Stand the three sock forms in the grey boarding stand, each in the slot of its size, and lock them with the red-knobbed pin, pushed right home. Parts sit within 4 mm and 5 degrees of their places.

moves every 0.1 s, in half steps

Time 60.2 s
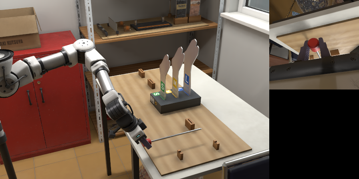C528 R507693496550585517466501594027e441615561

R404504567
R408506571500500500500
R414506578
R418508582
R422508584
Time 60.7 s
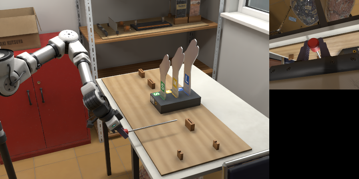C528 R484695516550585517466501594027e421610580

R427508588
R435510593e385484552
R439510597
R445510599
R451510602
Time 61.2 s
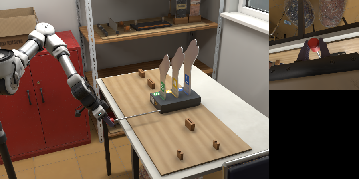C528 R467697542550585517466500594027e390604592

R457512596
R466510586
R479508567e434504503
R490508546e448524507
R499504522e474522505
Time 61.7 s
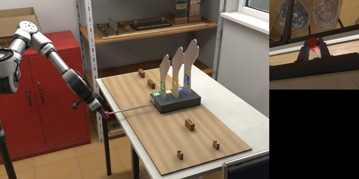C528 R461700561550585518466500594027e369603594

R502500506
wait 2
R500500500
hold
R500500502
R500500502
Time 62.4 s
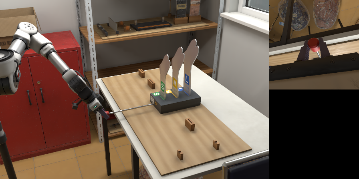C528 R461700561550585518466500594027e368604594

R500500502
hold
hold
R506500504
R514502509
R519502511
